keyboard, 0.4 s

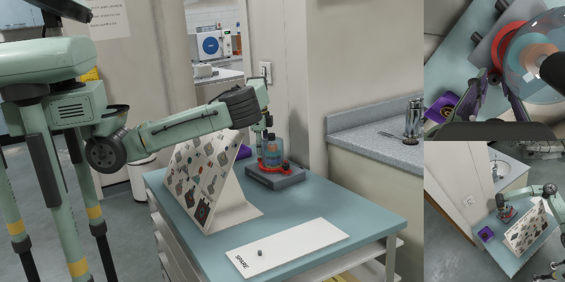R 132 463 1203, 0 100 0, -34 0 -94, 28. Base. Camera 547, -4 32 95, 99 12 0

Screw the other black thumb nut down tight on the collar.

> a1 e35 x13
